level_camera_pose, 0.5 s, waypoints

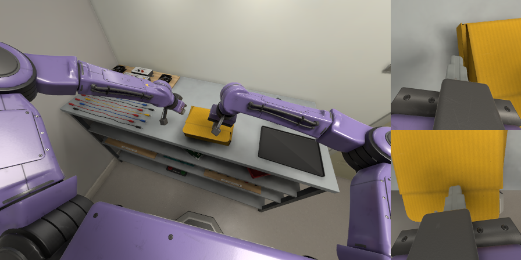R 85 469 374, -15 96 25, 95 21 -23, 0. L -66 490 489, 29 85 44, 84 -1 -54, 0. Base. Head 13 53. Camera 1476, 0 80 60, 100 0 0
R521617344485596525595521477000 L484623372529585544584499446000 B500500500 E500500

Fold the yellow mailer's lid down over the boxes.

R520628341485596525595521477000 L498624385532592522561497421000 E500499
